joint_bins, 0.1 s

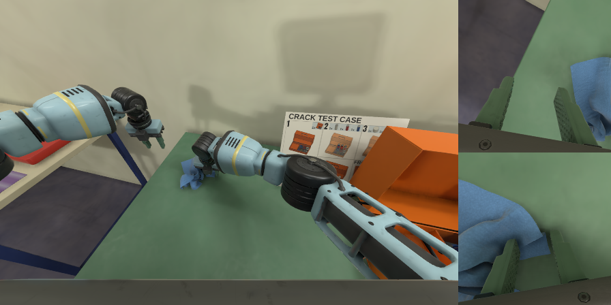R joints 90 -9 -89 49 62 -75 70, 573 77 15, 24 0 -97, -13 -99 -3, 36. L joints 110 39 -101 73 -91 75 -147, 621 303 135, 17 1 -99, -1 -100 -1, 47. Torso joints 475. Base. Head 0 44. Camera 148 0 550, 72 0 -70, 0 -100 0

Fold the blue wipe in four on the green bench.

128 128 128 128 128 128 128 83 128 128 128 128 128 128 128 108 128 128 128 128 128 128
